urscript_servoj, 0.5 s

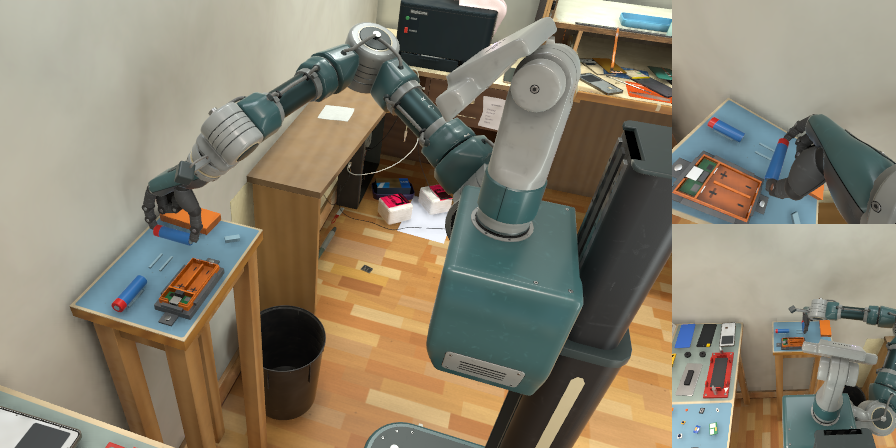R joints 117 32 -107 106 75 -67 84, 568 -4 77, 2 11 -99, 100 -3 2, 43, tips 15 8 124, 15 88 126, 7 45 63, -10 42 56, -22 41 51. Torso joints 472. Base. Camera 112 597 661, 21 -76 -62, -95 -31 5
servoj([2.0494, 0.5516, -1.8679, 1.8531, 1.3060, -1.1756, 1.4578])
rq_move(140)
set_thumb([0.015, 0.008, 0.124])
set_index([0.015, 0.088, 0.126])
set_middle([0.007, 0.045, 0.063])
set_ring([-0.010, 0.042, 0.056])
set_little([-0.022, 0.041, 0.051])
set_torso([0.472])
set_base([0.000, 0.000, 0.0000])

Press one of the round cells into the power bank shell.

servoj([1.8868, 0.6464, -1.6949, 1.7599, 1.7351, -0.9256, 0.2171])
rq_move(180)
set_thumb([0.016, 0.021, 0.124])
set_index([0.015, 0.074, 0.126])
set_ring([-0.011, 0.042, 0.057])
set_little([-0.021, 0.041, 0.050])
set_base([0.000, 0.000, 0.0001])
